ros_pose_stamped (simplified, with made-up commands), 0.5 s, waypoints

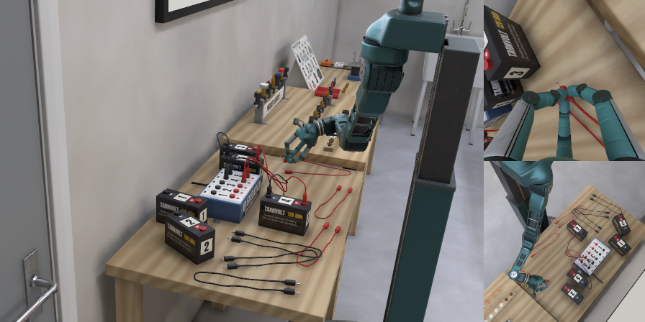R 392 -377 49, 53 19 -82, -75 -34 -57, 5, tips 0 -5 149, 12 7 152, -12 7 151. Base. Camera 19 1632 888, 25 -89 -39, -95 -30 6
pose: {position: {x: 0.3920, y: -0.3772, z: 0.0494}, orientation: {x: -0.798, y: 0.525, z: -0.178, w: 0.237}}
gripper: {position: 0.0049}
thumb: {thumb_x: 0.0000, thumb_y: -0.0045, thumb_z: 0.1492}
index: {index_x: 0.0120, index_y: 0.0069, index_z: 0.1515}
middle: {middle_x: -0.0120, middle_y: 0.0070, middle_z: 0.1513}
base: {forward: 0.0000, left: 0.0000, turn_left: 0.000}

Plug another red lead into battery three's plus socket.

pose: {position: {x: 0.4497, y: -0.3780, z: 0.1209}, orientation: {x: -0.904, y: 0.411, z: -0.113, w: -0.002}}
gripper: {position: 0.0000}
thumb: {thumb_x: 0.0000, thumb_y: -0.0019, thumb_z: 0.1478}
index: {index_x: -0.0070, index_y: 0.0009, index_z: 0.1410}
middle: {middle_x: 0.0060, middle_y: 0.0010, middle_z: 0.1413}
base: {forward: 0.0001, left: 0.0000, turn_left: 0.000}
